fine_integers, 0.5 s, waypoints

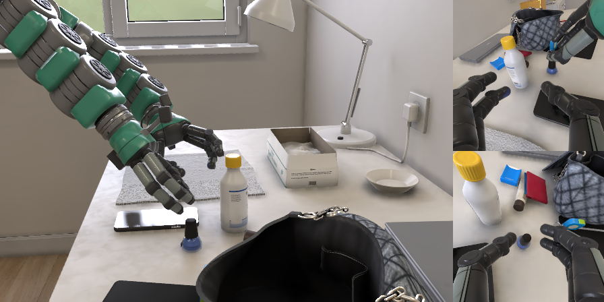R 649 -377 88, 49 -51 -71, -51 -83 24, 34, tips 0 -26 145, 12 25 146, -12 25 147. L 713 -259 96, 8 -92 -38, -98 0 -22, 55, tips 0 28 146, 12 -54 147, -12 -35 147. Camera 407 -1041 390, 41 86 -30, 90 -44 -2
64891,-37699,8831,25049,-5729,8928,3410,0,-2629,14539,1151,2510,14635,-1152,2472,14668,71325,-25879,9606,14190,-16485,11860,5495,0,2759,14579,1151,-5413,14653,-1151,-3479,14672

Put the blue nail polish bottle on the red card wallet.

65397,-38226,6960,25062,-5740,8926,3404,0,-2634,14536,1151,2552,14629,-1151,2475,14662,71259,-25897,9592,14180,-16480,11859,5491,0,2752,14538,1152,-5447,14650,-1152,-3527,14666
